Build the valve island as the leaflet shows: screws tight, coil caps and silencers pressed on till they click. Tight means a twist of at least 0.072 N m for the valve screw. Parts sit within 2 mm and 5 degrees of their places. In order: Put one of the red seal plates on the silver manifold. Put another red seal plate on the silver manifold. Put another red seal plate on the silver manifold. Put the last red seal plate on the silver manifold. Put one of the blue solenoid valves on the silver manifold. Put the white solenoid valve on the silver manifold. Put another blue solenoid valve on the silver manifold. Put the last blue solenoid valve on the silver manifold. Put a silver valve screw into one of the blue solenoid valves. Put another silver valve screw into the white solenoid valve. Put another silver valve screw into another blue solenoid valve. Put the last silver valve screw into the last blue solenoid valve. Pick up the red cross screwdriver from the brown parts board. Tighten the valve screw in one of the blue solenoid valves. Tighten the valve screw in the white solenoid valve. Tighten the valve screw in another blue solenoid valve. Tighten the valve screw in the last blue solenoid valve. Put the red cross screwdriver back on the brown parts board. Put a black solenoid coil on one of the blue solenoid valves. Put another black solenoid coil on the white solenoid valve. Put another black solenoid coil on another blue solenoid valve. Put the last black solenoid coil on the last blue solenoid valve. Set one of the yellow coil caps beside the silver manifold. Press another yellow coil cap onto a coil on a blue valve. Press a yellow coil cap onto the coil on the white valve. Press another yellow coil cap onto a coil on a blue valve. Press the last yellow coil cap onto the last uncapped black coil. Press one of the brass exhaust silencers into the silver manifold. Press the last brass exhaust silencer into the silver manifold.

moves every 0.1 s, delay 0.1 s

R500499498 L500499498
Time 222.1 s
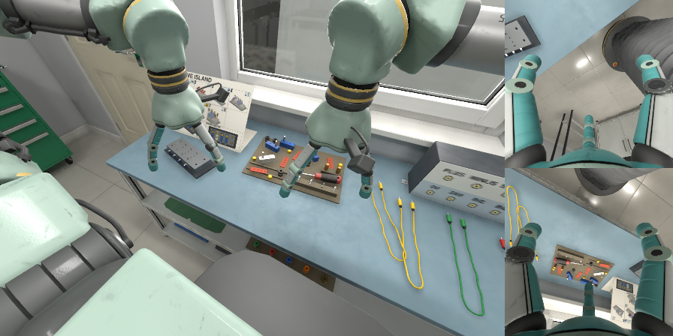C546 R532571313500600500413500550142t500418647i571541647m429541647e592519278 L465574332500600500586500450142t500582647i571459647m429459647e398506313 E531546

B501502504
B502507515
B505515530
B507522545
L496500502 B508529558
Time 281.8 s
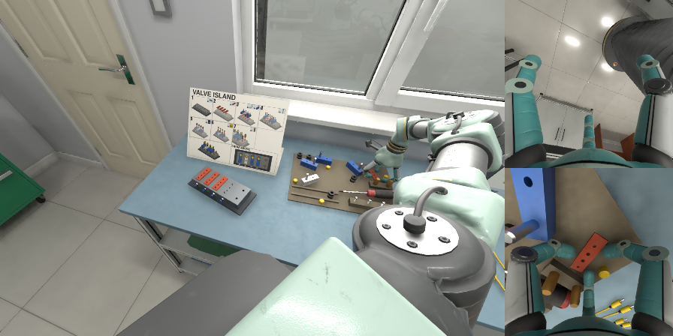C546 R627654386499600500600501507044t500470632i526515632m474515633e607560328 L391574235500600500579500562142t500582647i571459647m429459647e383507165 E462546

R501498499t500503500i496498500m504497500
R502498499
Rt500506500i496498500m505498500
Ri496498500m505498500
Rt500504500i496498500m505498500
Rt500503500i496498500m504497500
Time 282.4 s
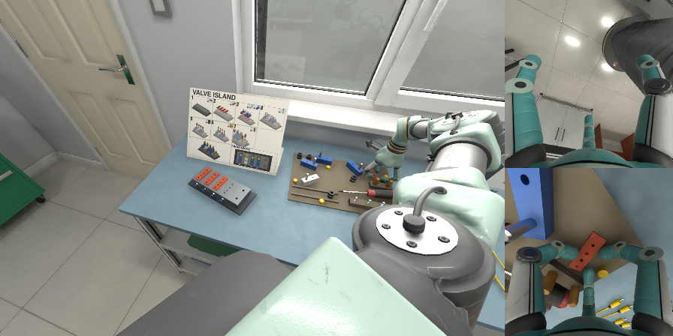C546 R628654386499600500600501508033t500476632i522512632m479512633e606561328 L391574235500600500579500562142t500582647i571459647m429459647e383507165 E462546

Rt500503500i496498500m504497500
Rt500498500i496497500m500499500
Ri496497500
Ri496497500
Ri496497500
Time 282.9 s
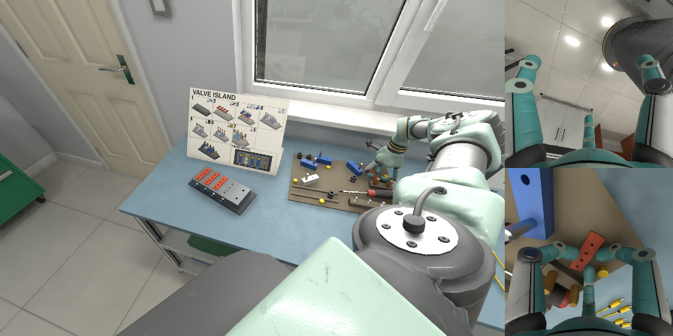C546 R628654386499600500600501508026t500476633i516509633m483510633e606561328 L391574235500600500579500562142t500582647i571459647m429459647e383507165 E462546

Ri495497500
Rt500503499i499499499m502499499
R500498498t500505498i497498497m505498497
R501498498t500506498i497497496m505497497
Rt500506498i497496497m504497498
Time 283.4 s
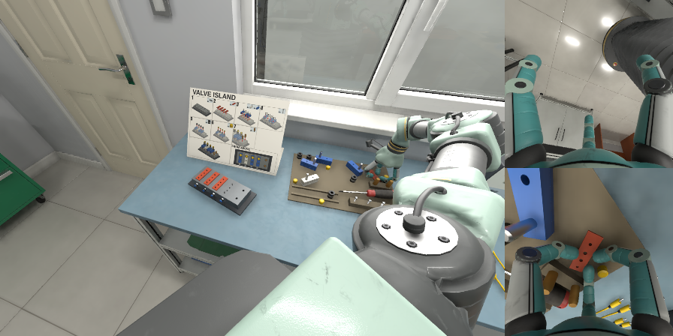C546 R628654386499600500600501508023t500475633i512508633m484510632e606561328 L391574235500600500579500562142t500582647i571459647m429459647e383507165 E462546

Ri498495498m502498500
Ri497496498m502498499
hold
hold
R500494499
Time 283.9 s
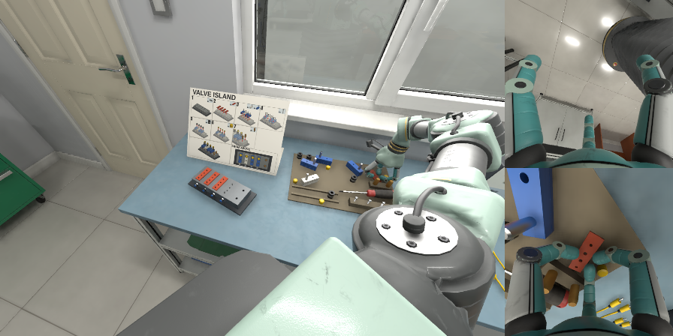C546 R628654386499600500600501508019t500476633i510509632m487509631e606561328 L391574235500600500579500562142t500582647i571459647m429459647e384507165 E462546

R500487499
R500475499
R499466498
R493457497
R485455495500501500500
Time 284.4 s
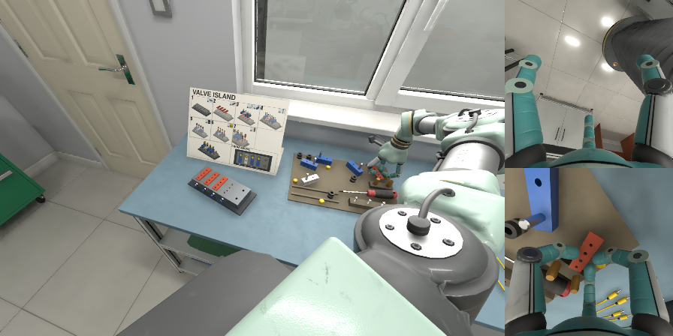C546 R628648386499600500600501508019t500476634i510509632m487509631e610557325 L391574235500600500579500562142t500582647i571459647m429459647e383507165 E462546

R469464492500503500500e517490478
R453477489500506500500e514493481
R440489487500507500500e510498487
R437494486500508500500
R436497486499507500500
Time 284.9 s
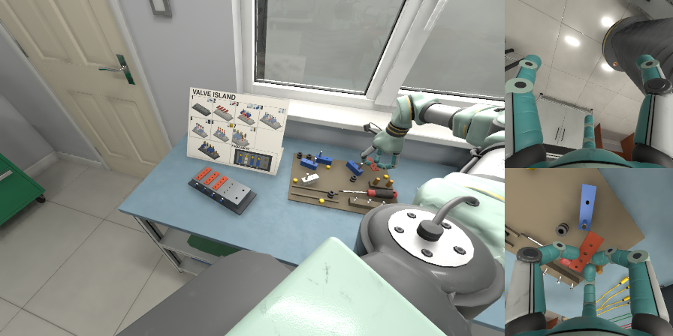C546 R612633383500600501600500502019t500476634i509509631m487509631e617553316 L391574235500600500579500562142t500582647i571459647m429459647e383507165 E462546

R436497486500507501500
R436496486500507501500
R436497485500508501500
R436497485499508500500
R436497485499508500500
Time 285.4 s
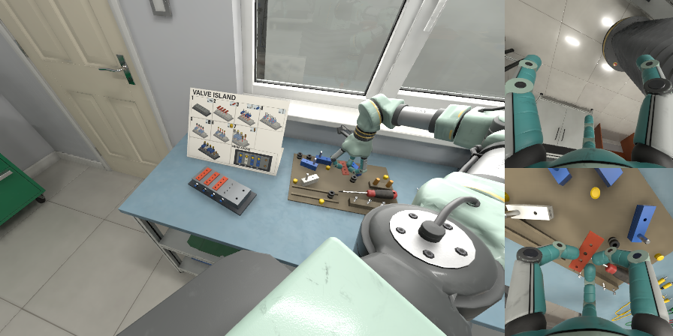C546 R586633377500600501600500492019t500476634i509509631m487509631e616553317 L391574235500600500579500562142t500582647i571459647m429459647e384507165 E462546

R437496486500507500500
R437496486500507501500
R436497487500507501500
R436498487500508501500
R436500488500508501500e467507534
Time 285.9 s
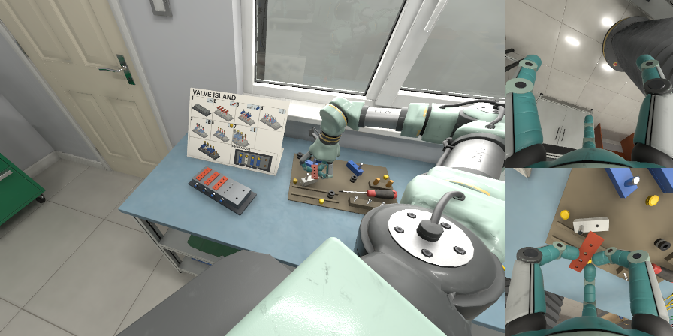C546 R558632371500600500598500480019t500476634i509509631m487509631e608555327 L391574235500600500579500562142t500582647i571459647m429459647e384507165 E462546

R436500489500508501500
R436500490500507500500
R436502490500507500500
R436503491500507500500
R436503492500507501500
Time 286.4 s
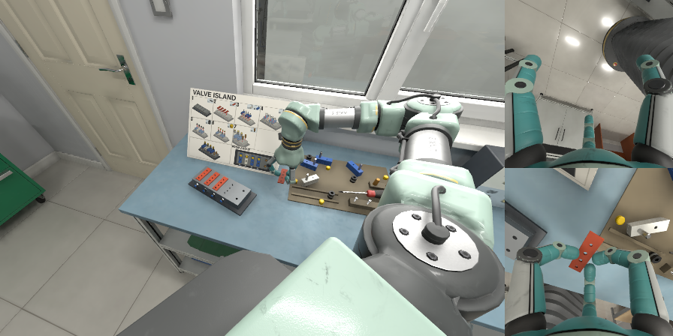C546 R525633366500600500594500467019t500476634i509509631m487509631e590559342 L391575235500600500579500562142t500582647i571459647m429459647e384507165 E462546

R437504493500507501500
R437505494500507501500
R436505494500508500500e439508520
R438505495500507500500
R447506495501506500500
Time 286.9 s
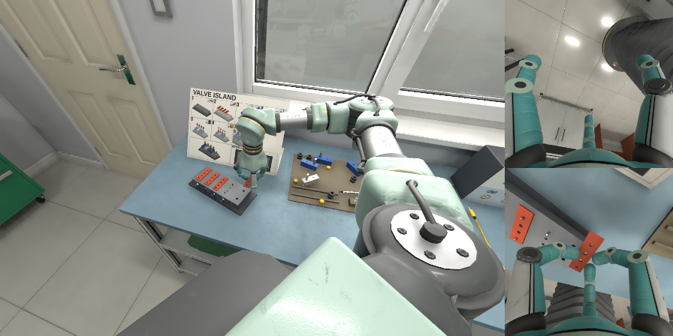C546 R496635363500600500590500457019t500476634i509509631m487509631e565564353 L391574235500600500579500562142t500582647i571459647m429459647e384507165 E462546

R461509496501505500500
R478512497
R491515498500501501500
R499511499
hold
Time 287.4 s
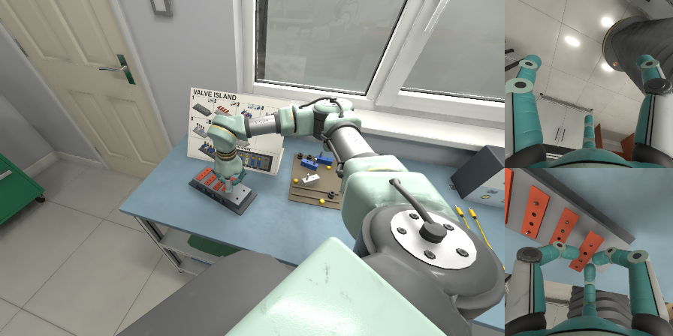C546 R480640361500600500587500451019t500476634i509509631m487509631e549568356 L391574235500600500579500562142t500582647i571459647m429459647e385507165 E462546

hold
hold
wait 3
R501499500
R502499500
hold
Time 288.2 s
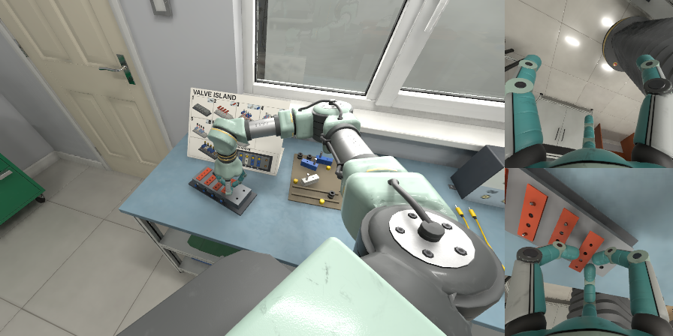C546 R480642361499600500587501451019t500476634i509509631m487509631e549569356 L391574235500600500579500562142t500582647i571459647m429459647e384507165 E462546

hold
hold
R501500500502502502500
R501501500504504505500
R502501500505505506500
R502500499505504506500
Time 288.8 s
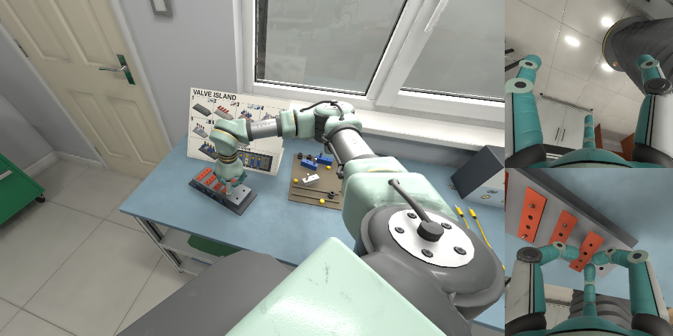C546 R480642362497600502586504449019t500476634i509509631m487509631e551570356 L391574235500600500579500562142t500582647i571459647m429459647e384507165 E462546

R502500499503503504500
hold
R500499500
hold
hold
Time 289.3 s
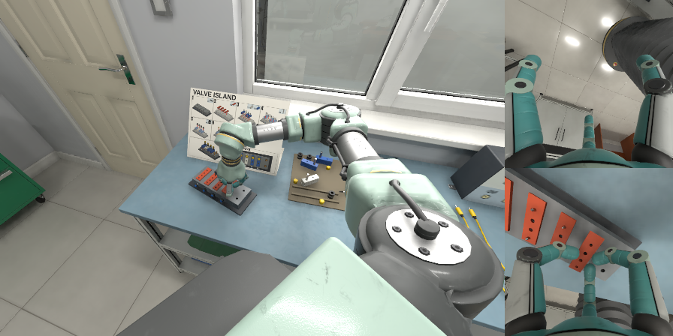C546 R480643362492599507583511446019t500476634i509509631m487509631e554571355 L391574235500600500579500562142t500582647i571459647m429459647e384507165 E462546

hold
hold
R500499499500499501500
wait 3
R501501499
R501504499
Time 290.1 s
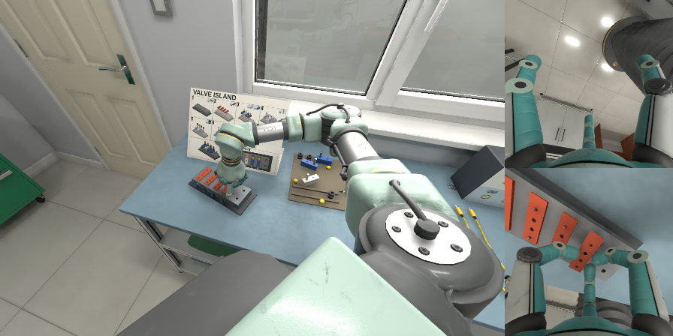C546 R480643362491599507584511446019t500476634i509509631m487509631e554571355 L391574235500600500579500562142t500582647i571459647m429459647e384507165 E462546

R501505499
R500506499
R500505499
R501504499
R501502500
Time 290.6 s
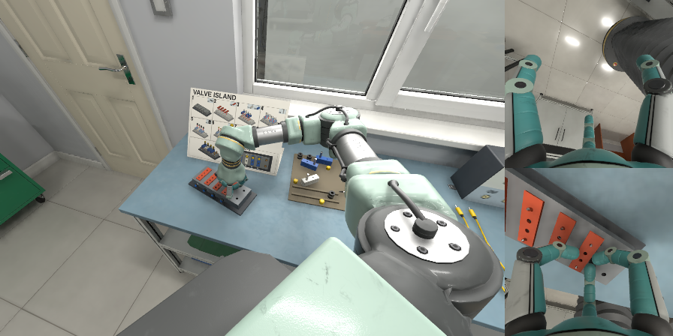C546 R480645362491599507584511446019t500476634i509509631m487509631e554573355 L391574235500600500579500562142t500582647i571459647m429459647e384507165 E462546

hold
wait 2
Rt500505497i500497498
Rt500502498i505500500m496501501
Rt500498499i512503501m491503502
R501499499t500497499i514505502m489504502
